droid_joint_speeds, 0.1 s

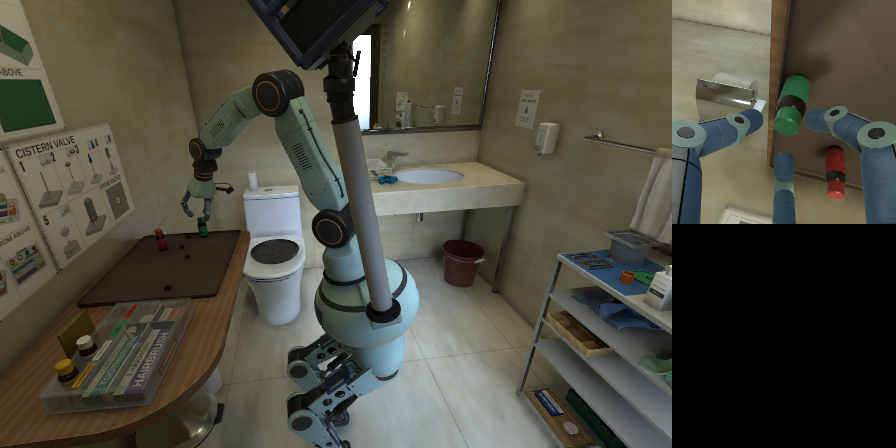R joints 33 6 108 11 37 -106, 420 -269 93, 29 -18 -94, 40 92 -5, 40, tips 0 -28 146, 24 14 146, -24 14 146. Torso joints 156. Base. Camera 72 838 516, -11 -90 -41, -99 13 -2

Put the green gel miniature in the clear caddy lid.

[-0.03, 0.05, 0.08, 0.01, -0.13, 0.00, 0.72, 0.000, 0.000, 0.000, 0.000, 0.000, 0.000, 0.000, 0.000, 0.000, 0.000, 0.000, 0.000, 0.00]
